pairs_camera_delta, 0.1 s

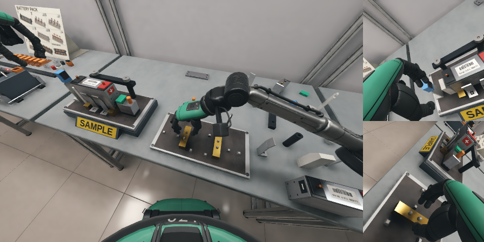R 16 36 432, -1 61 79, -96 -23 16, 36, tips 15 21 125, 24 72 125, 6 73 125, -10 40 66, -22 39 59. L -436 -184 348, 0 62 79, -17 77 -61, 36, tips 15 -21 124, 24 -72 125, 7 -72 126, -10 -40 66, -22 -39 59. Base. Head 0 45. Camera 436, 0 -61 -79

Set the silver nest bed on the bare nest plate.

R: position x=-1 y=-19 z=-25 rotation rx=-0.1 ry=+0.0 rz=+0.0 grip=+1 thumb thumb_x=+0 thumb_y=-1 thumb_z=+0 index index_x=+0 index_y=+1 index_z=+0 middle middle_x=+0 middle_y=+0 middle_z=+0 ring ring_x=+0 ring_y=+0 ring_z=+1 little little_x=+0 little_y=+0 little_z=+1 | L: grip=+1 thumb thumb_x=+0 thumb_y=+0 thumb_z=+0 index index_x=+0 index_y=+0 index_z=+0 middle middle_x=+0 middle_y=-1 middle_z=+0 ring ring_x=+0 ring_y=+0 ring_z=+0 little little_x=+1 little_y=+0 little_z=-1
